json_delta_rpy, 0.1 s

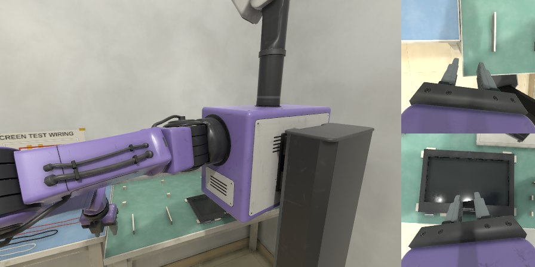R 304 -98 70, 57 -9 -82, 2 -99 12, 30. L 362 400 76, 40 -16 -90, -37 -93 0, 44. Base. Camera -275 425 538, 82 -53 -21, -54 -84 1

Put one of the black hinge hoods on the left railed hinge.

{"right": {"position": {"x": -2.1, "y": 20.3, "z": -3.3}, "rotation": {"roll": -0.4, "pitch": 0.9, "yaw": -1.8}, "grip": 0.27}}
